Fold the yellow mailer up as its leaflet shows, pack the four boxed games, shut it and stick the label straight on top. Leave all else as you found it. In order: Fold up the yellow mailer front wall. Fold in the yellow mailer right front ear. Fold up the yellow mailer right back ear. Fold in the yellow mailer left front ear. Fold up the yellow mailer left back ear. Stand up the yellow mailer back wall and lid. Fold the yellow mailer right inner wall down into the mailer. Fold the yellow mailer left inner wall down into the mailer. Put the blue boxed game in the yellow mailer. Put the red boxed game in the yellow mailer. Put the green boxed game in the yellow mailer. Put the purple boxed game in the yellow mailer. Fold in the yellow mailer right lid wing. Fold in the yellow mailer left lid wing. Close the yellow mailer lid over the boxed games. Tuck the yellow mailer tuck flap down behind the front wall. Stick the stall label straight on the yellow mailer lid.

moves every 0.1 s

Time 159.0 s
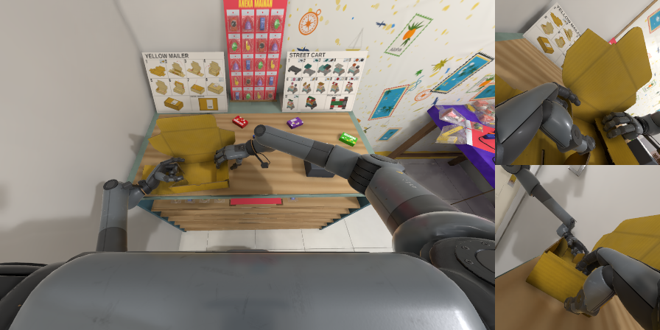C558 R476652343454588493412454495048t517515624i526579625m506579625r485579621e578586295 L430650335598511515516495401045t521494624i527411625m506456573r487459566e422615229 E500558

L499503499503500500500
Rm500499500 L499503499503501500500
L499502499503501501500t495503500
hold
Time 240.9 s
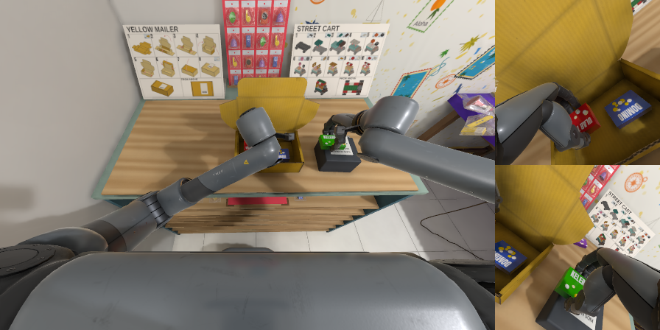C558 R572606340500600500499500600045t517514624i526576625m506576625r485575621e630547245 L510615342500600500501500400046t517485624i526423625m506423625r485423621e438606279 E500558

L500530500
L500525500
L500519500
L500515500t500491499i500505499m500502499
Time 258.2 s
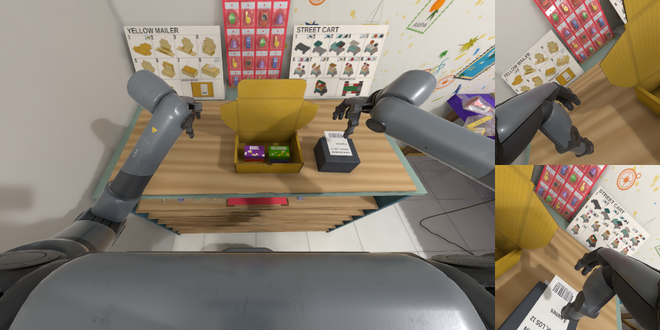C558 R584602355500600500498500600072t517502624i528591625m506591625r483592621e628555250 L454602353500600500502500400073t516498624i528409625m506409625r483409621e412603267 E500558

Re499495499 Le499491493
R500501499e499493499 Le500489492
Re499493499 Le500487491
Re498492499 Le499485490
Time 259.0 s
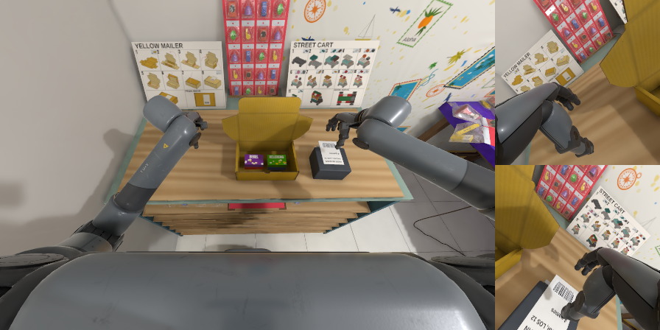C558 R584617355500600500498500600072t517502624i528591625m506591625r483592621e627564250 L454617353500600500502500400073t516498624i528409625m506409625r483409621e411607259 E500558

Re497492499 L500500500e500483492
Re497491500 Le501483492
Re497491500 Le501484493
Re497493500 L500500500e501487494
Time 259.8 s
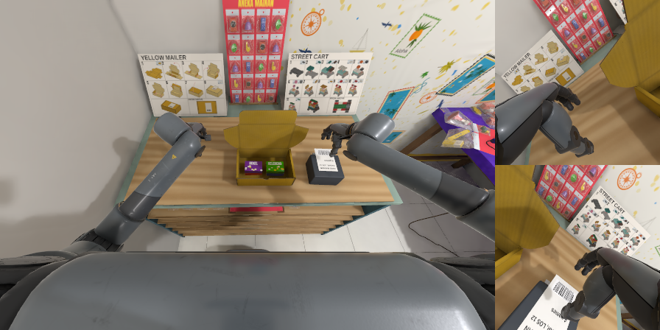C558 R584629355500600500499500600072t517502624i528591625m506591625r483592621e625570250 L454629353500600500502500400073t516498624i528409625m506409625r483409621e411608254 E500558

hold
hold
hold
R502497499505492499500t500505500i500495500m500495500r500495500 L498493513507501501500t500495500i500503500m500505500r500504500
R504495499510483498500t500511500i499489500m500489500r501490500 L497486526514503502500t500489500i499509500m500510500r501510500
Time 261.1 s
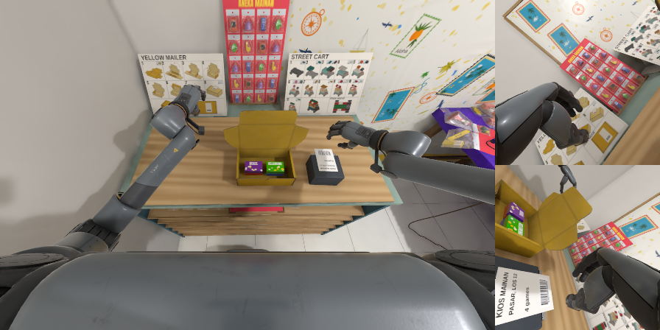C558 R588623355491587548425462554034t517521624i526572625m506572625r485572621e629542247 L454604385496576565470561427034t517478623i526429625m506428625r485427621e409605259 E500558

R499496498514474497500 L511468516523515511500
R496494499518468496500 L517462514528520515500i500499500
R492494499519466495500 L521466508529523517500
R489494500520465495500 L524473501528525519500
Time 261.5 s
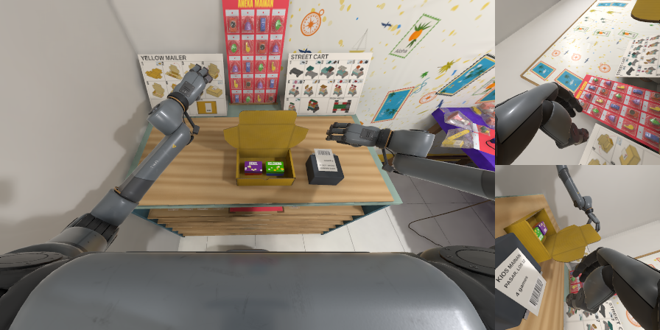C558 R585619355470573562408460502033t517522624i526572625m506572625r485572621e628546252 L462588390506544590438572469034t516478624i526428625m506428624r485427621e408603262 E500558

R485493501520465496500 L526482493525526520500
R483493502520465496500 L527492486522528521500
R480492503520465495500 L526503480520529522500
R478492503520466495500 L522512475517530523500
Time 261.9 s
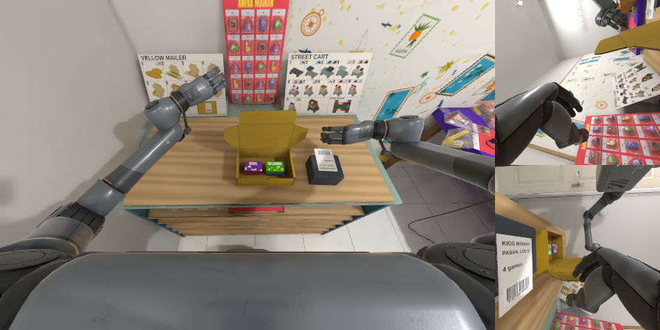C558 R577616355442557559420475445033t517522624i526572625m506572625r485572621e625554263 L475585384534520592415549521034t516478624i526428625m506428624r485427621e402596267 E500558

R477492504519467496500 L517522471514531524500
R477493504518469496500 L510529468510531523500
R480493503515474496500 L502534467506530522500
R485494502511481497500 L494536466504528522500
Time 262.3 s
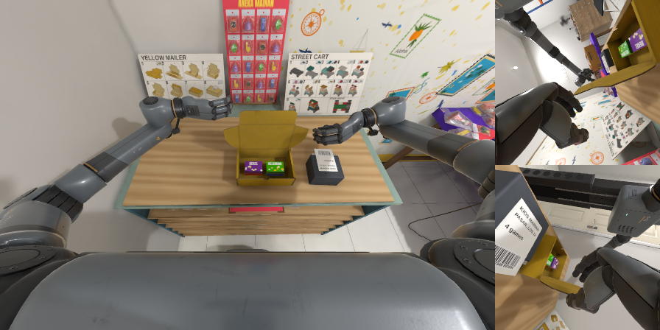C558 R568613356423548543450497414033t517522624i526572625m506572625r485572621e619559275 L479598369565525572424515563034t516478624i526428625m506428624r485427621e395584272 E500558

R492497501506490499500 L488534467501526520500
L485531470498524517500
R500500500500500500500 L483526474497520515500
L484520479497515512500
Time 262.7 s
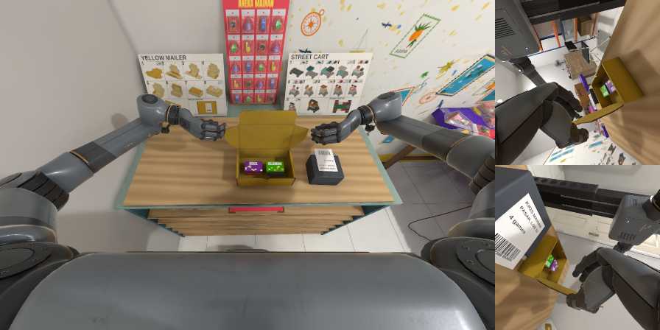C558 R567612356421547540455501411033t517522624i526572625m506572625r485572621e617559278 L473611356577543548447500585034t516478624i526428625m506428624r485427621e392576276 E500558

L490511488498509507500
hold
hold
hold
L500500500
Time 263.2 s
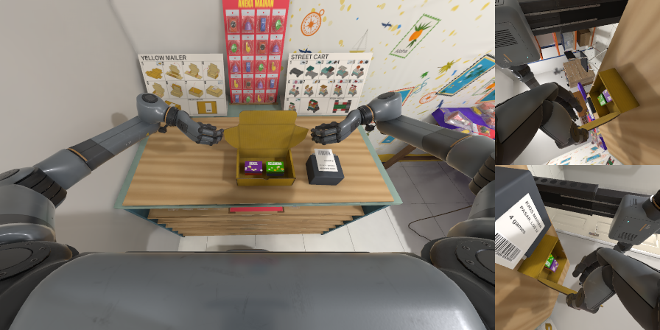C558 R567612356421547541454500411033t517522624i526572625m506572625r485572621e617559278 L471613353577546543452499587034t516478624i526428625m506428624r485427621e392574277 E500558

hold
R499499500
hold
hold
R499500500t500501500i500499500r500499500 L502501501t500499500i500501500r500501500
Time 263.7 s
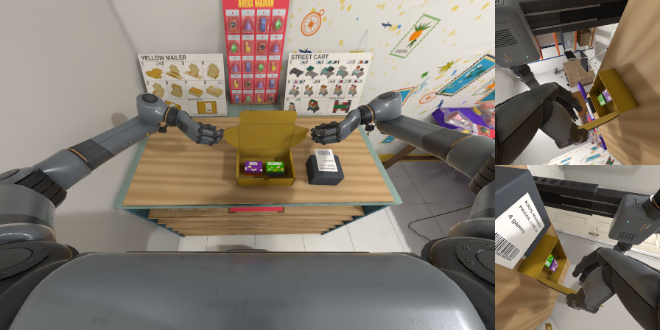C558 R567612356421547541454500411033t517522624i526572625m506572625r485572621e617559278 L471613353577546543452499587034t516478624i526428625m506428624r485427621e392574277 E500558

R492503504t500502500i500498500m500498500r500495500 L508505504t500495500i500505500m500504501r500506500
R484507509500499500500t501508498i500496499m500498499r501494500e491504511 L515509508m500507500
R481509511t500502500i500498500m500498500r500498500e489504514 L517511510t500495500i500505500m500505500r501506500
R482508510t500504500i500496500m500495500r500495500 L515510510t500496500i500505500m500505500r501506500
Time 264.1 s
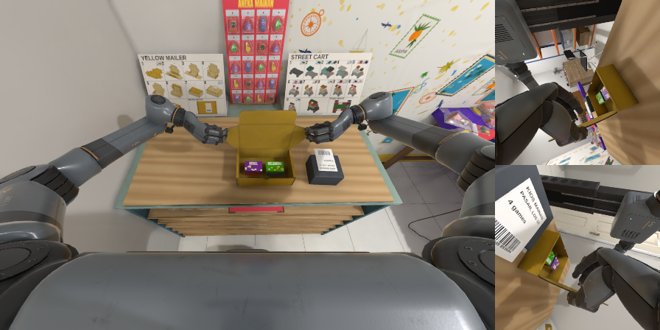C558 R562614358421547540455500411027t517526623i526569624m506570624r486567621e614561282 L476615356577546543452499588025t517474624i525432625m506433625r486432621e396576281 E500558

R484507508r500495500 L514508508t500496500i500505500m500504500
R487507506t500503500i500495500m500495500r501494500 L512507505t500496500i499505500m500505500r501506500
R493504503t500504500i500495500m500495500r501494500 L507504503t500495500i499505500m500505500r501506500
Rt500504500i500495500m500495500r500499500 L502501501t500495500i499506500m500505500r501506499
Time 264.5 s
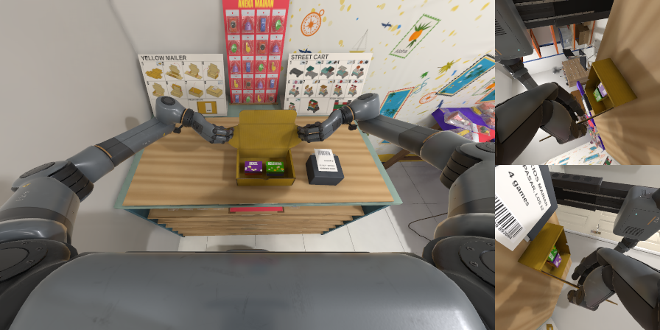C558 R555618362421547540455500411019t517529623i525564625m506564624r486561621e610563285 L481619359577546543452499587013t517469624i525439625m506439625r486440622e400578284 E500558

Rt500504500i500495500m500495500r500501500 Lt500495500i499506500m500505500r501506499
Rt500504500i500495500m500495500 Lt500499500i499506500m500505500r501506500
Rt500504500i500495500m500495500 Li499506500m500505500r500501500
Rt500504500i500495500m500495500 Lm500505500r500500499
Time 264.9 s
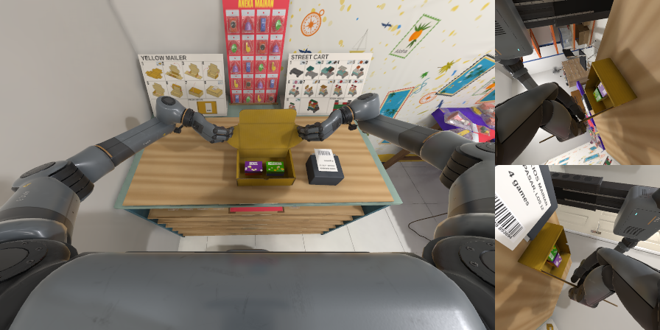C558 R556618362421547540455500411008t517534624i524558625m506558625r486562621e610563285 L481619359577546543452499588006t516467624i524446625m506445625r487444622e400578284 E500558

Rt500499500i500495500m500499500 Lt502484495i499507497m500503498r500504498
Ri499495500 Lt503471489i499513493m500506496
Rt501511497i500495498m500496498r500498499 Lt505463482i499518490m500509494r500504498
Rt503525490i499489494m500492496r500496499 Lt505468484m500510494r500505498
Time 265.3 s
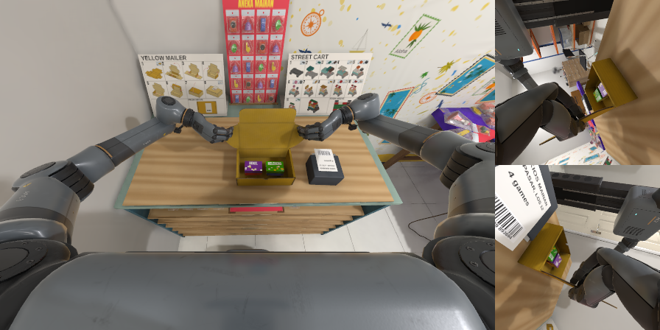C558 R556618362421547540455500411006t517533624i524554625m506558625r486562621e610563285 L481619359578546543452499588000t516462623i524448624m506445625r487445621e400578284 E500558

Rt505535483i499483491m500489495r500495498 Lt505468484i498520490m500511494
R500500500t504530485i499482491m500489495r500496499
Rr500497499
R500500499501501500500i498481491 L500500499500499500500
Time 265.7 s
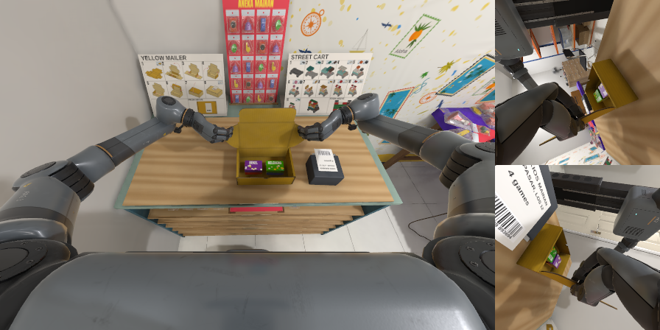C558 R555618362421547540455500411000t517540622i524554624m506556624r486557620e610563285 L481619359578546543452499588000t516461623i524448624m506446624r487446621e400578284 E500558

R499501493501508500500r500498499 L501500493500492500500
R497501485501516500500 L504501486501484500500
R495501480501521500500 L506501481502479499500
R492501480502523500500 L508501480501477499500
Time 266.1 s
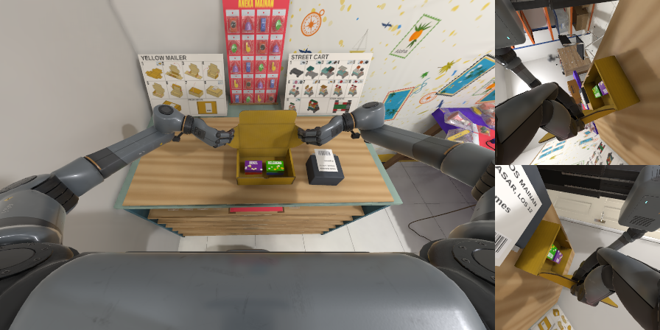C558 R555618357430546555439501421000t516540622i524553624m506555624r487557619e619560274 L483619355568545558436498577000t516462623i524449624m506446624r487445621e393580274 E500558

R489501483501523501500 L511500484500477499500
R487501486501523501500 L513500487500478499500
R484501488501523501500 L515500489501478499500
R482501489501522501500 L517501490501477498500
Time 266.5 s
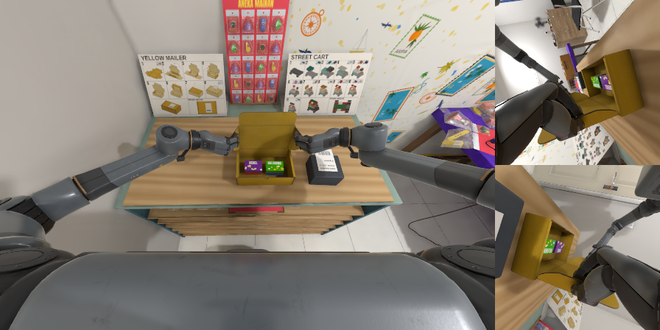C558 R551618353450545574418502443000t517540622i524554624m506554624r487556619e626556258 L486620350547545576416498554000t516461622i524448624m506447624r487446620e387580264 E500558

R481502491501521501500 L518501492501479498500
R481502493501520501500t504526487i498480490 L519500494501480498500
R483506489504516501500 L515504492505484498500
R486511483509512502500 L510509486509488499500t505471485i498522488m500509495r500504498
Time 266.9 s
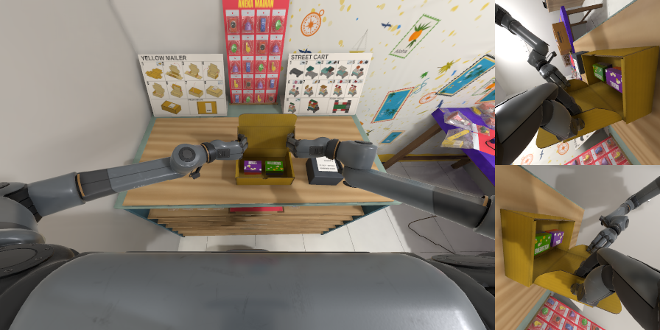C558 R544618349476542588404501473000t517541621i524555625m506553624r487556619e627565247 L492621347520541589402499522000t517460622i524446625m506447624r487448620e387573269 E500558

R491517478512508501500 L508514479512493500500
R495521477514503500500 L504518478514498500500
R497525478514500500500t504525488i498478489m500493496 L502522479515501500500t504472486i498524487r500501500
R498529480514498500500 L501527482514502501500
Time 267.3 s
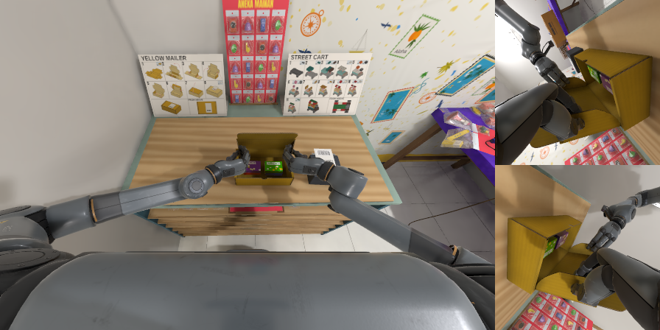C558 R544625341483522596402505481000t517541621i524555625m506553623r487556619e619586228 L494627338513521597401496514000t518459622i524445625m506448623r487449619e389585260 E500558

R499531483514497499500 L501528485514503502500
R500533487513497499500 L500529488513504502500
R500526492508497499500e487514491 L500522493509504502500
R499514497e497504500 L501511498
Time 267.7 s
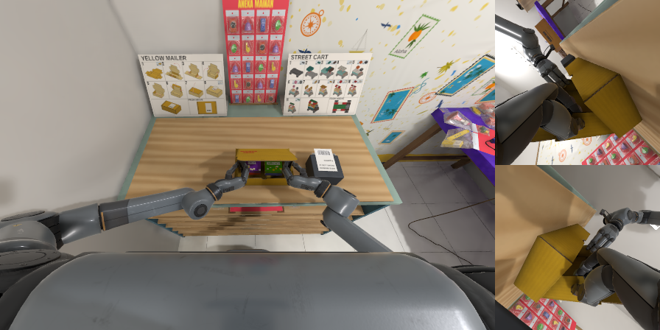C558 R545634335480503598403509480000t516541621i524555625m506552623r487556619e609595218 L493637333516502599402491516000t518459622i524445625m506448623r487450619e391588261 E500558

Re501500502
R498505500499500500500 L502501501t503473487i498525487m500507497r500501500
hold
hold
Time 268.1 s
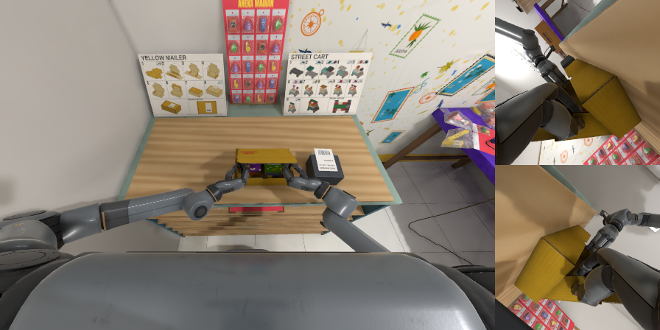C558 R545634335480501598403510480000t516541621i524555625m506552623r487556619e608596218 L493637333517501599402491517000t518459622i524445625m506448623r487450619e391588261 E500558

Rt505523489i498480490m500495497
Rt502511496i499490496m500498499 Lt502473487r500502499
Rt500499500i500501500m500500501
Rm500501500r500501500
Rt501499500i500502500m500502500r500502500
Ri500502500m500503500r500503500
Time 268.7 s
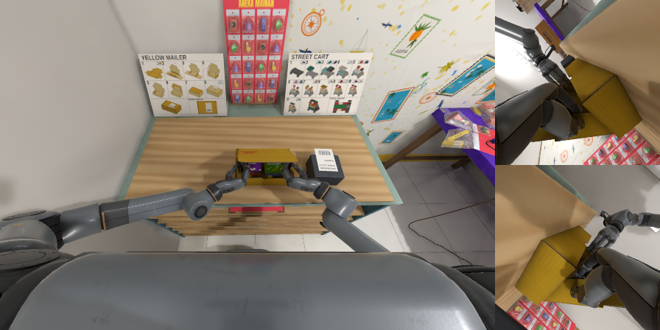C558 R544635334480503598403510479001t515537622i524556625m506553623r487556619e609596218 L493636332517501599402491517000t517460622i524445625m506448623r487450619e391588260 E500558

Rt501499499i500504500m500504500r500505500
Rt501490500i501510500m500511501r499511501
Rt501486501i501511500m500512501r499512502
R501500500t502486501m500510501r499508502
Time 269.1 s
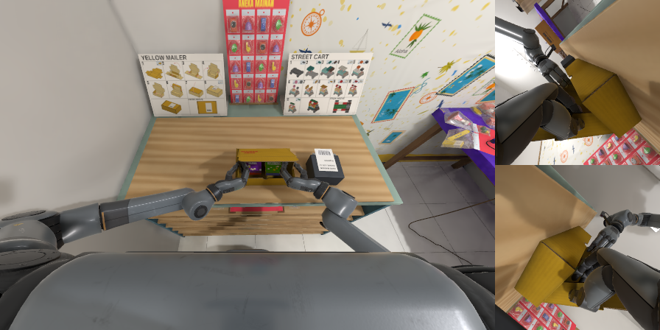C558 R544636334479503598403510479016t516530622i525563625m506561624r486564619e609596218 L493636332517501599402491517000t517460622i524446625m506448623r487450620e391588260 E500558

R500500501t501490501r500502501
R500500501t500498501 Lr500504498
Rt499504500m500501500
hold
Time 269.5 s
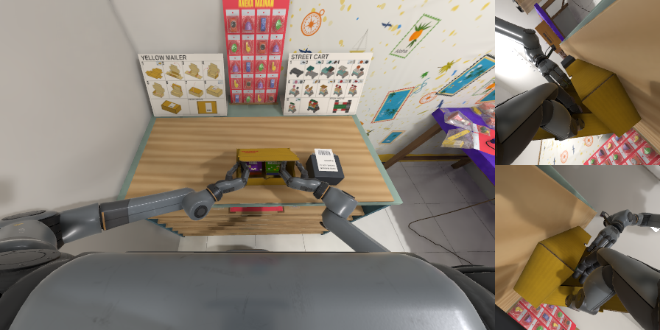C558 R544636335479503598403510479032t517520624i526569625m506568624r485569621e609596218 L494636332517502599402491517000t517460622i524446625m506448624r487449620e391588260 E500558

Rt500504500r500501500
R502500500
R504500500t500502500
R505497490
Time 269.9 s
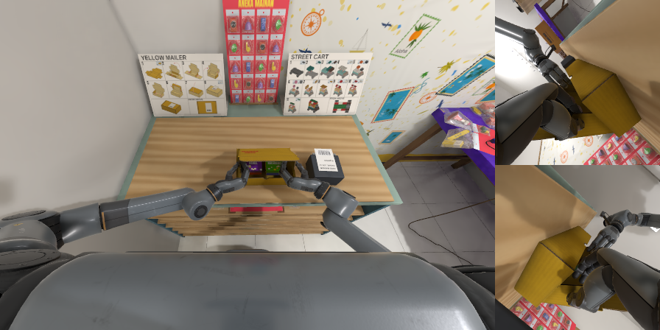C558 R545635334479503598403510479028t517524624i526569625m506569624r485570621e609595218 L494636332517502599402491517000t517460622i524446625m506448624r487449620e391587260 E500558

R504492475
R503488465
R503487463500500500500
R516489471 Lt503474488i498525487m500506497r500505497
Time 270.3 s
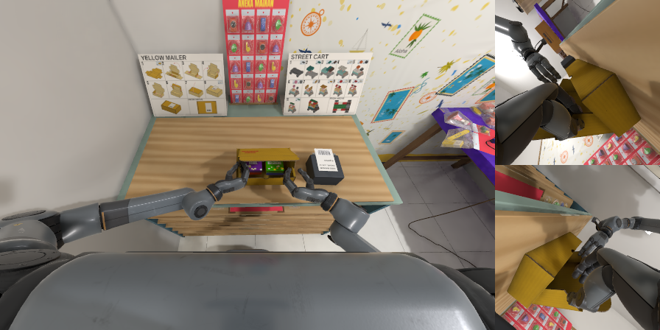C558 R546632323479503598403510479028t517525624i526569625m506569624r485570621e610588205 L494636332517502599402491517000t517460622i524446625m506448624r487449620e391588261 E500558

R534493484e511473485
R542496494
R542497500t500499500i500501500m500501500
R533496511499504501500t500493500i501506500m500507500r499506500
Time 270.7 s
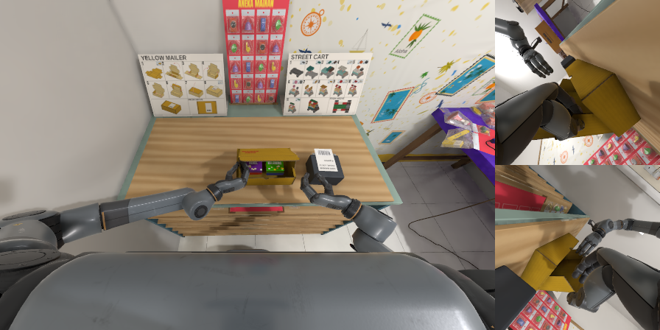C558 R562629317479503598403510479028t517525624i526569625m506569624r485570621e615578201 L494636332517502599402491517000t516460622i524447625m506448624r487449620e391588260 E500558

R521494524497509501500t500488500i501512500m500512500r499512500
R516493535494514502500t500484500i501516500m500516500r499513500
R517492542492517504500t500482500i502517500m500517500r499515500
R518491549489519506500t500482500i502517500m500518500r498517500
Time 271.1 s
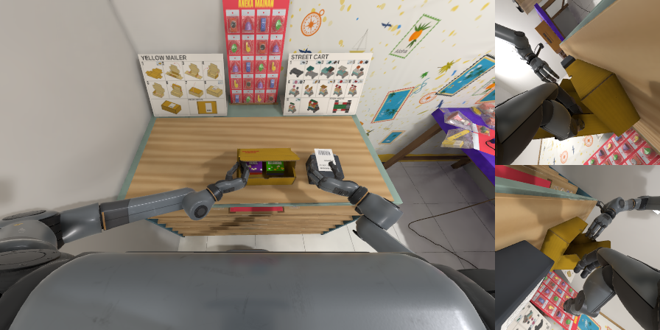C558 R572626330497511599400505496061t517508624i527586625m506586625r484584621e614582205 L494636332517502599402491517000t516460622i524447625m506447624r487449620e391588261 E500558

R519490556485522508500t500485500i501513500m500516500r498518500
R512491560479523512500t500489499i501508500
R501494560473522516500i501505500m500505500
R482498554468518518500e513496574
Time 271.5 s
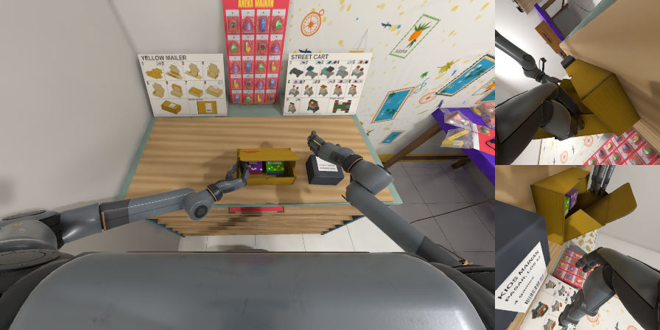C558 R577623355522542588404491528091t516493623i528600625m506601625r483602621e617588225 L494636333517502599402491517000t516460622i524447625m506447624r487449620e391588261 E500558

R463501544465512518500e511485582
R446501529464504517500e506475582
R436500515464498514500e496475576
R433497501466492511500e487480566 Lr501507496
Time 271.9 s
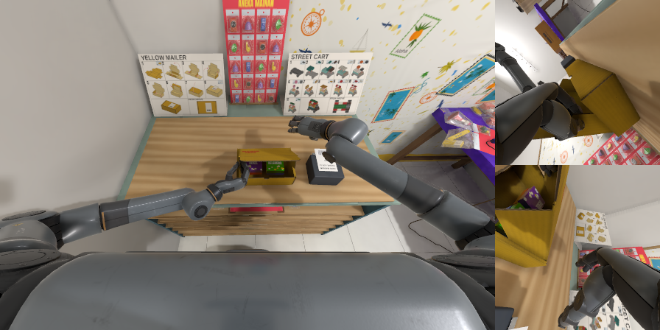C558 R556625368513584552410488542093t517492623i529602625m506602625r482602621e618581258 L494636332517502599402491517000t516460622i524447625m506447624r487449620e391588260 E500558

R433493491470487508500
R439490483474485505500
R447487478477483502500
R456486477480483500500
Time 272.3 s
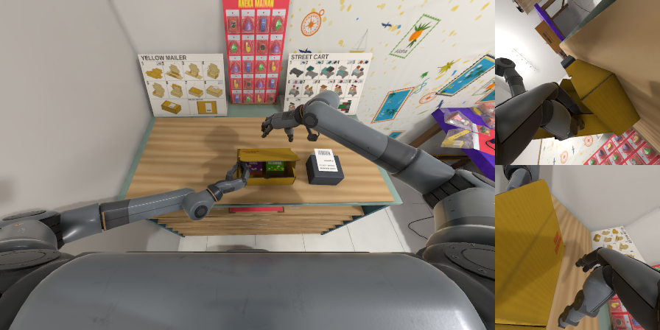C558 R529622360500599516403495525093t517492623i529602625m506602625r482602621e609576280 L494637332517502599402491517000t516460622i524447625m506448624r487449619e391588260 E500558

R466487478484484499500
R479498484490489499500
R492512494
R499521499499499500500
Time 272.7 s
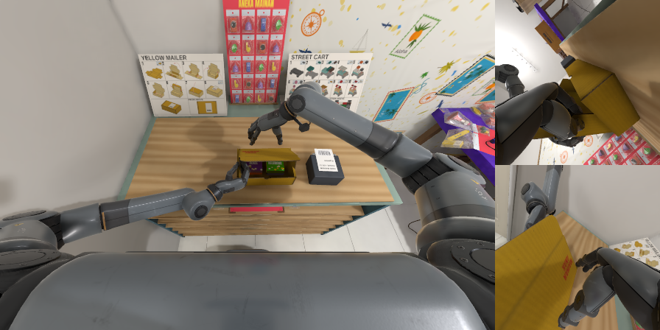C558 R519621353500600500400500510093t517492623i529602625m506602625r482602621e603576287 L494637332517502599402491517000t516460622i524447625m506447624r487449619e391588260 E500558

R502524500
R501517500 Lt503474488i498524486m500505498
hold
R500501501
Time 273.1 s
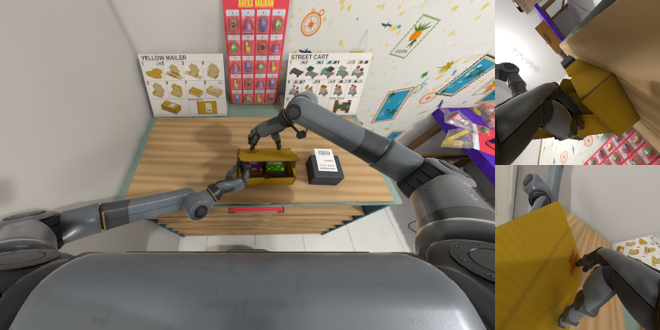C558 R519628352500600500400500510093t517492623i529602625m506602625r482602621e601578286 L494637332517502599402491517000t516460622i524447625m506447624r487449619e391588260 E500558

hold
hold
hold
Le500497506
Le500491516
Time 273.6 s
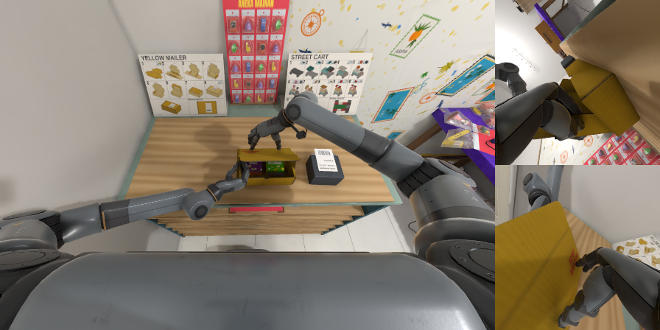C558 R519628353500600500400500510093t517492623i529602625m506602625r482602621e601578286 L494637332517502599402491517000t516460622i524447625m506447624r487449619e391587261 E500558

Le501486523
Le502484525
Le504483526
Le506482527
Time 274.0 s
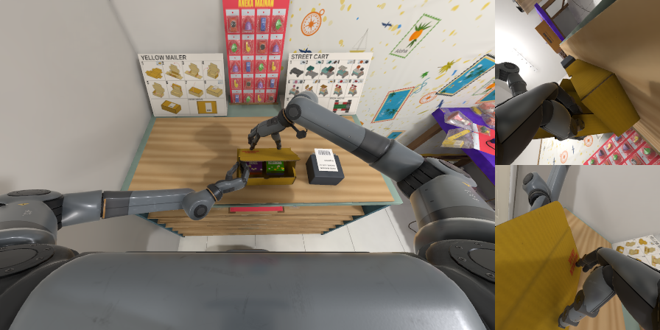C558 R519628353500600500400500510093t517492623i529602625m506602625r482602621e601578286 L494636332517502599402491517000t516460622i524447625m506447624r487449619e392581271 E500558

Le508482527
Lt503474489r501508495e510482527
Le511482527
Le513482526
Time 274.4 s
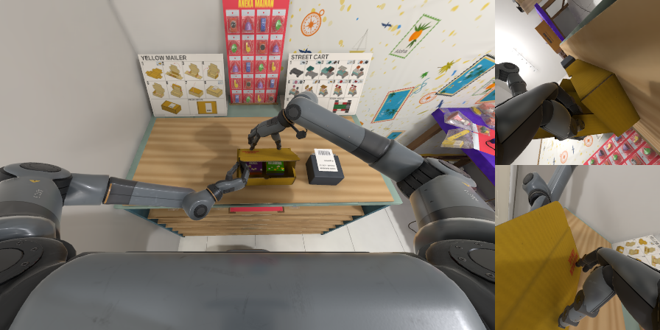C558 R519628353500600500400500510093t517492623i529602625m506602625r482602621e601578286 L494636332517502598402491517000t516461623i524447624m506448624r487449619e396573282 E500558

L500503501e510487518
hold
hold
hold
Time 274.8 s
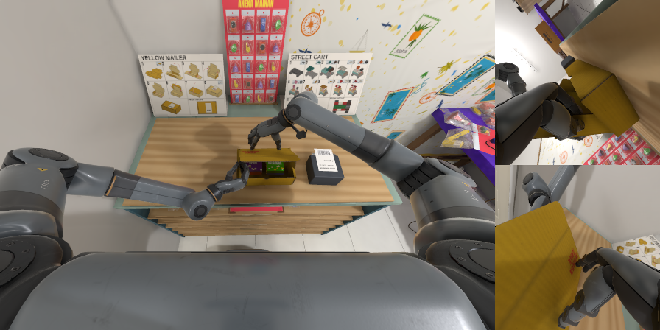C558 R519628353500600500400500510093t517492623i529602625m506602625r482602621e601578286 L494637332517502599402491517000t516461623i524447624m506448624r487449619e398570287 E500558

R502501498500499500500 Lt502486495i499513494m500502499r500504498
R503502495500497500500 Lt500499500i500499500m500501500r500501500
R503502496 Lt500501500m500499500r500499500
Lt500501500i500499500m500498500r500499500
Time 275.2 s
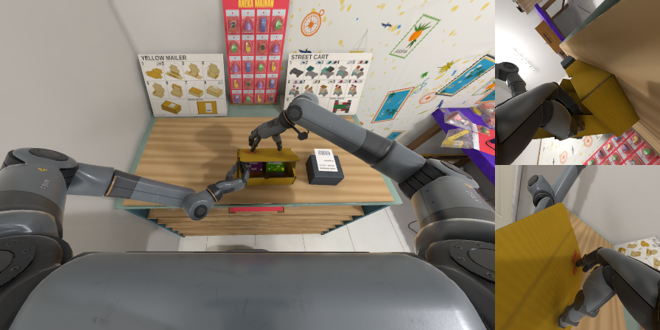C558 R519629351500600501400500507094t517492623i529602625m506602625r482602621e602578286 L494637332517502598402490517000t516463623i524446625m506447624r487448620e398570287 E500558

L497502502t500501500i500498500m500497500r500498500
R500501500 L495500499t500502500i500497500m500497500r500497500
L496495486t501508500i501489500m500491500r499492500
L498491472t501512500i502484499m500487500r499486501
